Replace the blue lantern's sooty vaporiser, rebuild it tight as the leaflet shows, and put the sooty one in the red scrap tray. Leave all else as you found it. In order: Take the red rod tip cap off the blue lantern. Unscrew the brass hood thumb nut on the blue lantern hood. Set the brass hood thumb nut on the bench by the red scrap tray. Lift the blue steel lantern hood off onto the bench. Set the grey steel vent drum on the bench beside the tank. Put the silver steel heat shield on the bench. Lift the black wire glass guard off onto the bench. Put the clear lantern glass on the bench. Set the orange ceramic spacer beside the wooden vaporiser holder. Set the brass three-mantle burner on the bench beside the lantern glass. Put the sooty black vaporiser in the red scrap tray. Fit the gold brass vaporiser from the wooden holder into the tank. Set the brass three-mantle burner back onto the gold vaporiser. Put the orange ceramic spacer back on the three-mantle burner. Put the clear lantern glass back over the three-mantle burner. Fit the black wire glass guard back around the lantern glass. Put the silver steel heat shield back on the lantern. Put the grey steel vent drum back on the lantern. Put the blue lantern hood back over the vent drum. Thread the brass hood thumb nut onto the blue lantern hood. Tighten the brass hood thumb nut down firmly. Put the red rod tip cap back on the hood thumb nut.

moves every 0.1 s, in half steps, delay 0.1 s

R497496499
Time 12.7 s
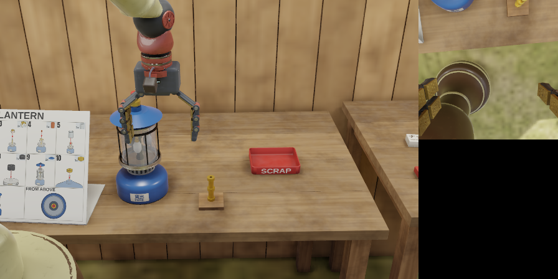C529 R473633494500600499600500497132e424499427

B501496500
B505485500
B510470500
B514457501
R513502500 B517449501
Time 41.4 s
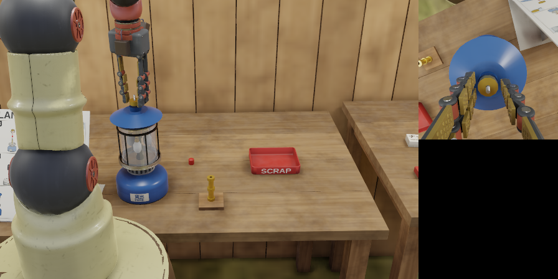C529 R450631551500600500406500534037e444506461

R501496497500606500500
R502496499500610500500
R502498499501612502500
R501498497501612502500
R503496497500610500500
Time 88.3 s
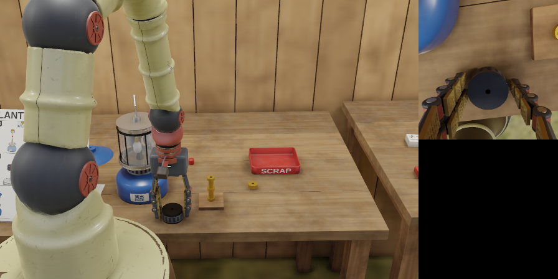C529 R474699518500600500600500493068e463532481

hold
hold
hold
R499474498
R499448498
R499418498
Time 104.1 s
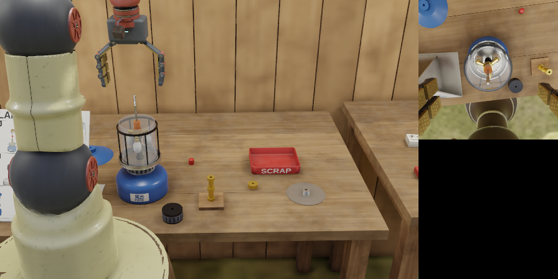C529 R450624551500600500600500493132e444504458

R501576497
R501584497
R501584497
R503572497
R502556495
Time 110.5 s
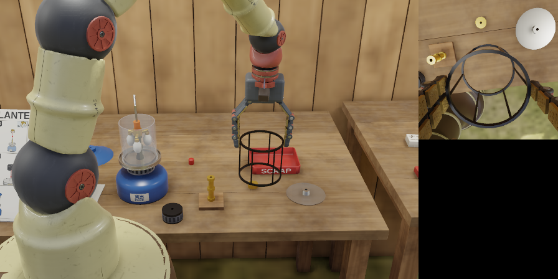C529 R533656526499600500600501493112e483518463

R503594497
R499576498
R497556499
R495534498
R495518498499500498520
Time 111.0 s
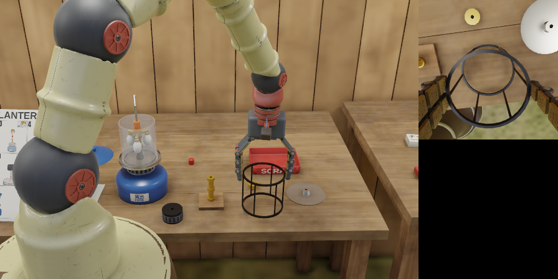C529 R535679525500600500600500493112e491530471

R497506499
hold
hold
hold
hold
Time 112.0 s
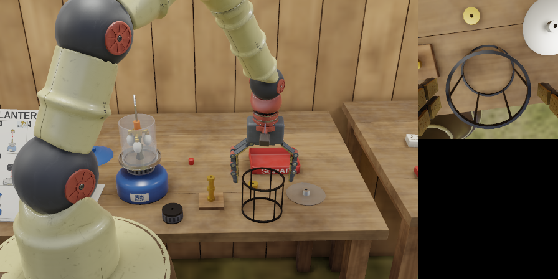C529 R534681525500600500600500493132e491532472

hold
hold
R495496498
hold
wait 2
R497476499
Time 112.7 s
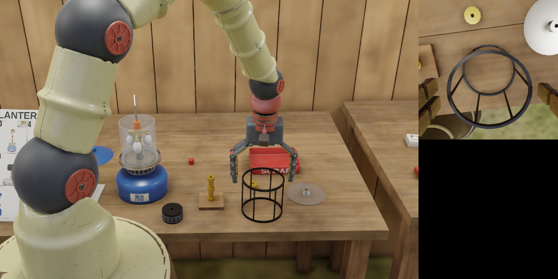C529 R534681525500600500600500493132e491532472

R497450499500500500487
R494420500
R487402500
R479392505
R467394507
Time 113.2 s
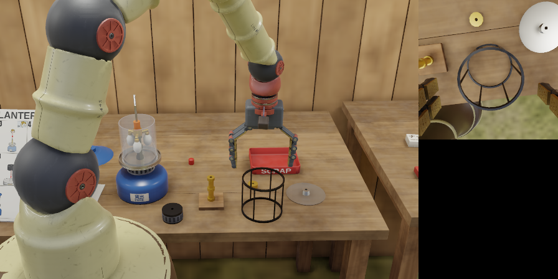C529 R533667526501600501600499493132e486523466

R454400514
R444406515
R431414520
R423422523
R413434524
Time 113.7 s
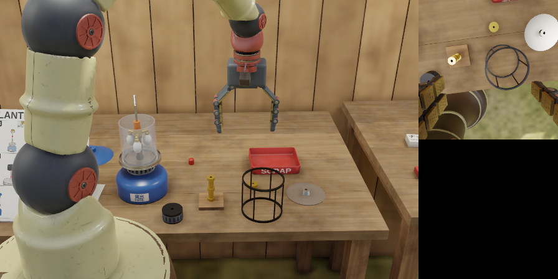C529 R521642530501600501600499493119e473511458

R407444526
R404452527
R400458529
R397466527
R396472530
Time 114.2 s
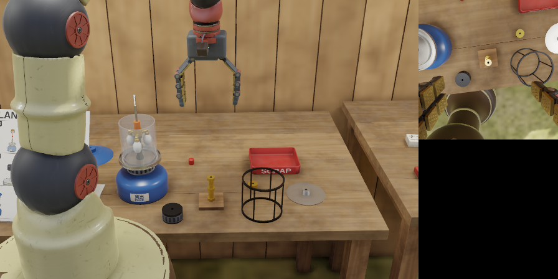C529 R496628537501600500600499493119e460504453

R396478530
R396482530
R396484530
R396488530
R406492527
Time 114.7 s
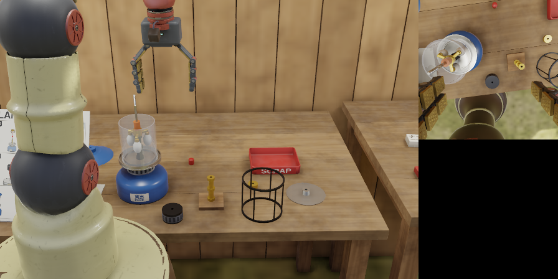C529 R469623545502600500600498493119e450503454

R421496521
R442496516
R463498511
R484498503
hold
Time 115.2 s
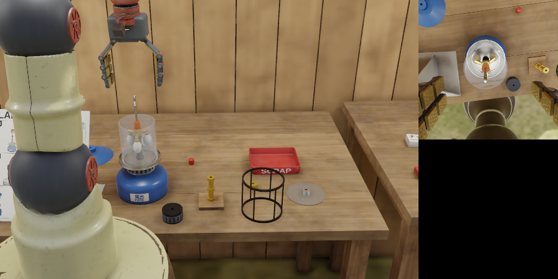C529 R450622551502600500600498493119e444504457

hold
R503496497501500502500
hold
R502500499
R502516499
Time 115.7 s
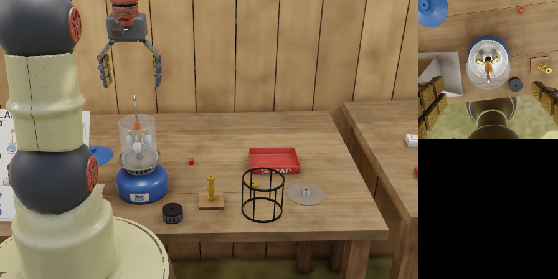C529 R449622551500600500600500493119e444504457

R501534497
R501558496
R501574497
R501582497
R501580497
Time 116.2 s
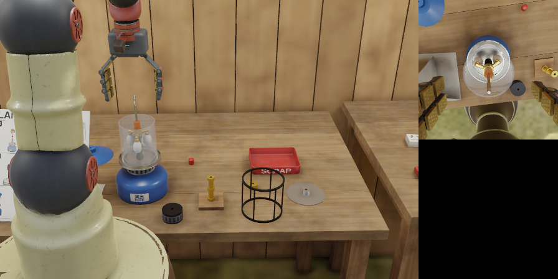C529 R449634551500600500600500493119e444508462

R501566496
R501552496
R501534497
R501520497
R502506499
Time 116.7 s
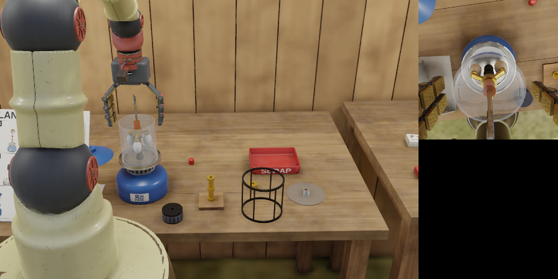C529 R449651551500600500600500493119e445514470

hold
hold
R503498497500500500473
hold
R501496497
hold
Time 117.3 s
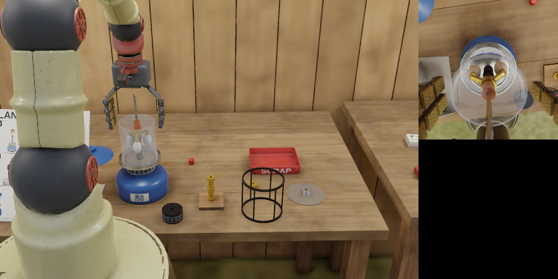C529 R450652551500600500600500493119e445514471

hold
R501498497
hold
hold
hold
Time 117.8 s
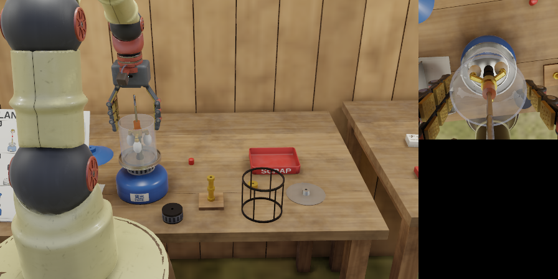C529 R449652551501600500600499493099e445514471

hold
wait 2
R501484497
R504468499
R504444499
R501424497
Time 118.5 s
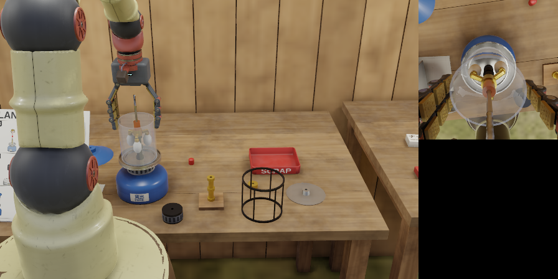C529 R450650551501600500600499493099e445513469

R501410497
R501404497
R502404499
R502404499
R502404499
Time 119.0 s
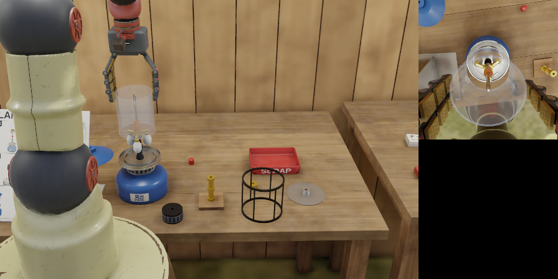C529 R450628551501600500600500493099e444505459

R502404499
R502412499
R501422497
R501442497
R501462497
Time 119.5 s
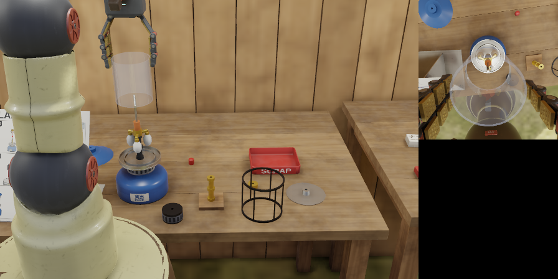C529 R450605551500600500600500493099e444500451

R502482499
R502490499
hold
hold
hold
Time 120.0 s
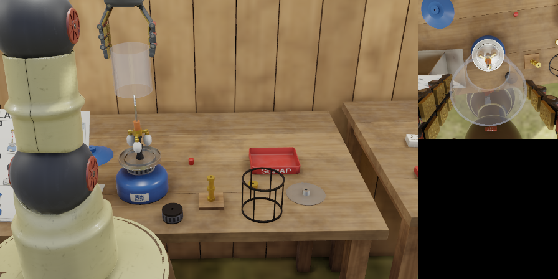C529 R450600551501600500600499493099e444500450

hold
R505496496
hold
hold
hold
R517486507
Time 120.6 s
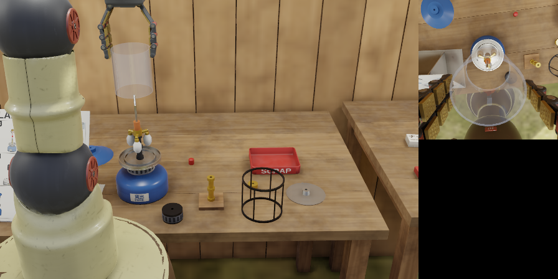C529 R450600551500600500600499493099e444500450

R536480519
R561486536
R580500548
R591510555
R591514555
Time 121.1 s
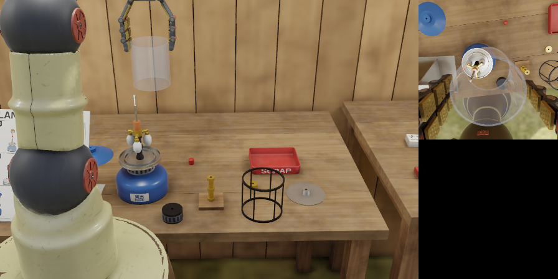C529 R464599560500600499600500493099e448503458

R588520552
R585528549
R582542546
R577552545
R570562543
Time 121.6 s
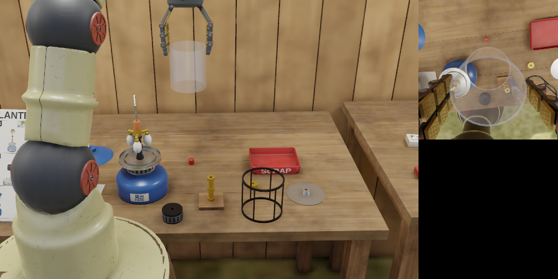C529 R487608574500600499600500493099e459513474

R563570540
R554578532
R545584527
R538590523
R532594519
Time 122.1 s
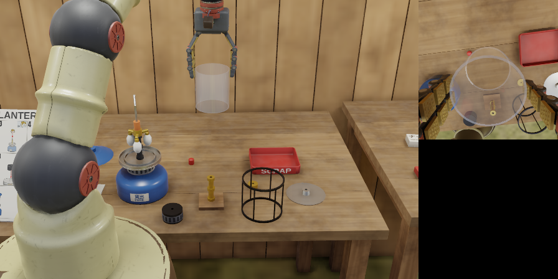C529 R502630584500600499600500493099e468528488

R524598515
R517600511
R511602507
R508602504
R503596501
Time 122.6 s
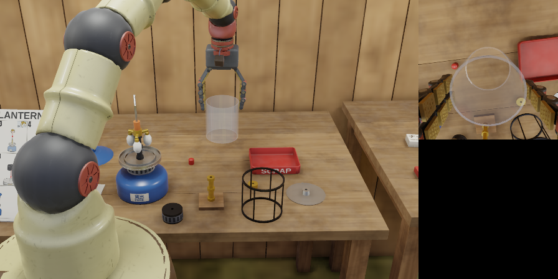C529 R509658588500600499600500493099e474543497

R500588500
R497570499
R497550497
R497528497
R497516497502500499520
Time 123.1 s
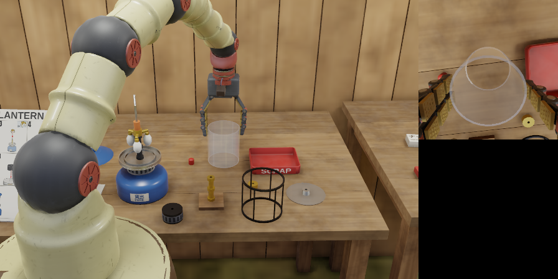C529 R509678589500600500600500493099e477555502

R497504497
R497500497
hold
hold
hold
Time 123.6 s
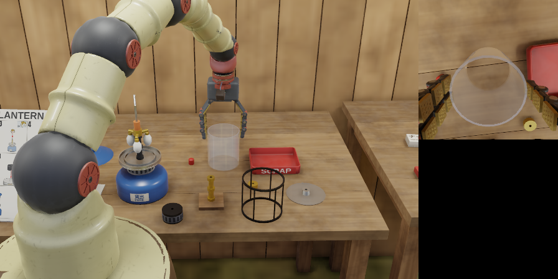C529 R509680589500600500600500493106e477557503

hold
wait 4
R497496497
R495496498
R495494498
hold
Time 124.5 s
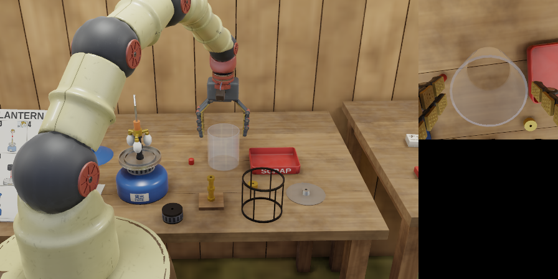C529 R509680589500600500600500493119e477557503

hold
hold
R497476499
R497454499
R495422498
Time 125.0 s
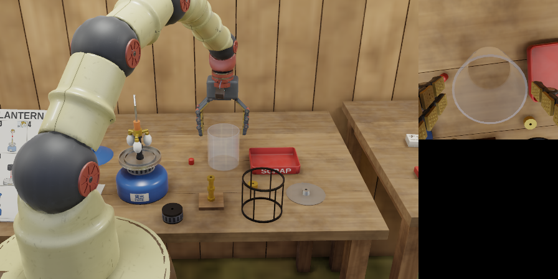C529 R509677589500600500600500493119e476556502

R493406492498500501460
R486394490500500500460
R478396485500500500460
R467398480
R459402474
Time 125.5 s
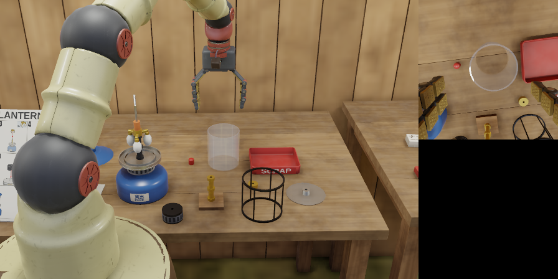C529 R506652587501600501600500493116e473541496

R446412468498500501460
R437420460498500501460
R428432453498500501460
R423440451498500501460
R420452447498500501460
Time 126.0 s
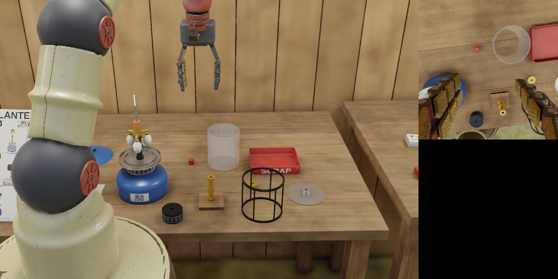C529 R490632577501600501600499493074e464524483

R416460447498500501463
R413468446
R413472444
R412480442
R414484443
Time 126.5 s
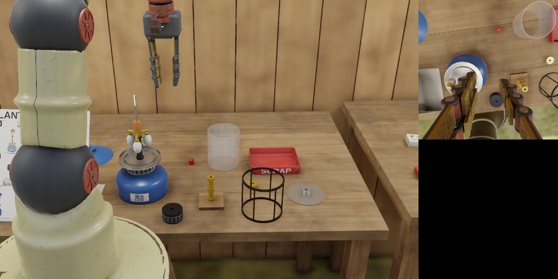C529 R468623563501600501600499492033e452511469

R423490449
R434494455
R453498468
R471498478
R488498489
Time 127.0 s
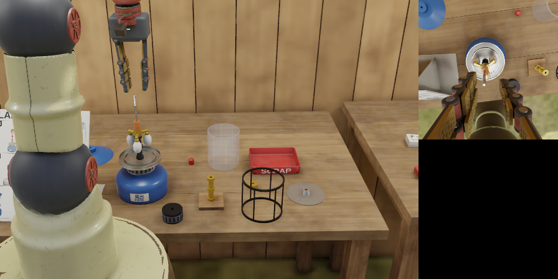C529 R451622552501600501600499492033e445505458

hold
hold
hold
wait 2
R503496497
hold
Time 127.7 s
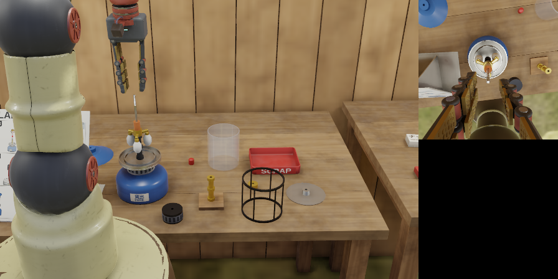C529 R450622551501600500600499493033e444504457

hold
Re502498516
hold
R502500499
R501514497
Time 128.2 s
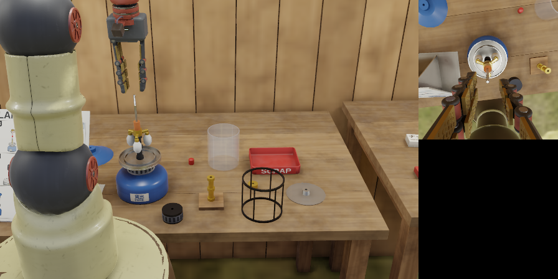C529 R450622551501600500600499493033e444504457

R503530497
R503554497
R501570497
R501576497
R501572497
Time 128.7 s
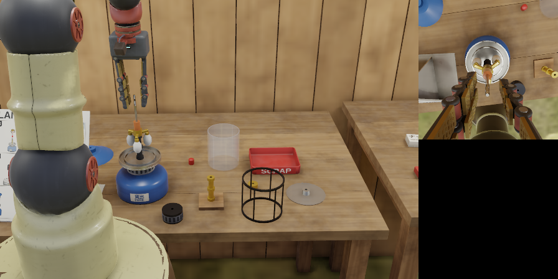C529 R450635551501600500600499493033e444507462

R501560496
R501544496
R501530497
R502516499
R501506497
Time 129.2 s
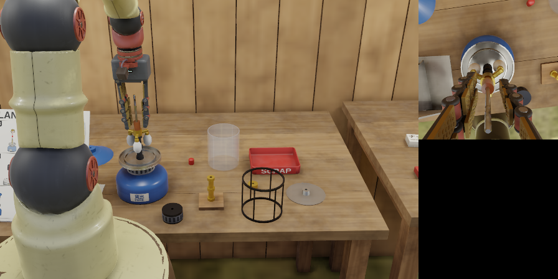C529 R450649551501600500600499493033e445512469

hold
hold
R502496499501500502476
hold
hold
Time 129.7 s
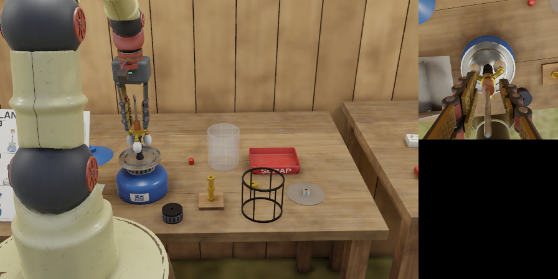C529 R450650551500600500600500493033e445513469

hold
hold
hold
hold
hold
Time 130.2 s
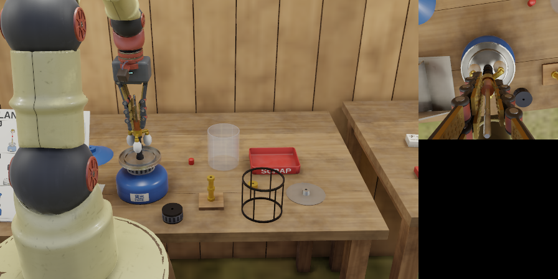C529 R450650551500600500600500493016e445513469

hold
hold
hold
hold
R501474497
R503448497
